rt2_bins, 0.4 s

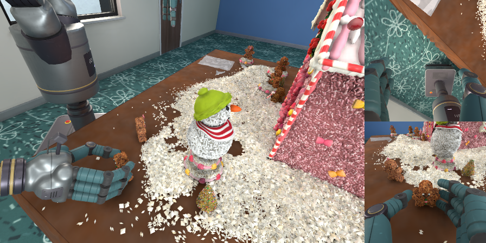R 411 -805 820, 84 35 -42, 40 -92 2, 78, tips 0 -52 231, 37 48 234, 0 54 234, -37 47 234. L 715 266 1084, 0 0 -100, 0 -100 0, 202, tips 0 120 232, 37 -117 234, 0 -117 234, -37 -117 234. Camera 528 -1197 1307, 17 76 -62, 98 -17 6

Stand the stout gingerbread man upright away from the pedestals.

0 128 128 127 128 128 128 153 128 123 129 128 130 128 128 133 129 128 130 128 128 128 128 128 128 128 0 128 128 128 128 128 128 128 128 128 128 128 128
